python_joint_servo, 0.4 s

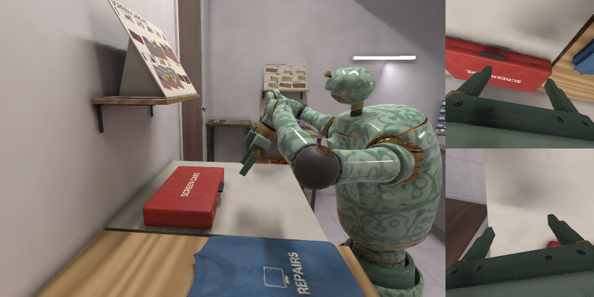R joints 136 72 -92 127 144 -122 74, 454 -316 164, 19 -2 -98, -39 92 -9, 100. L joints 112 39 -71 122 120 -128 124, 544 146 170, 50 0 -86, -1 100 0, 100. Torso joints 156. Base. Camera 533 934 427, 10 -96 -24, -99 -10 1
right.servo_j([2.373, 1.261, -1.609, 2.211, 2.514, -2.134, 1.284])
right.gripper.move(0.100)
left.servo_j([1.963, 0.680, -1.237, 2.126, 2.086, -2.232, 2.161])
left.gripper.move(0.100)
torso.move(0.156)
base.move(0.000, 0.000, 0.000)

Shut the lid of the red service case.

right.servo_j([2.375, 1.260, -1.609, 2.211, 2.516, -2.136, 1.286])
left.servo_j([2.024, 0.772, -1.220, 2.180, 2.190, -2.246, 2.153])
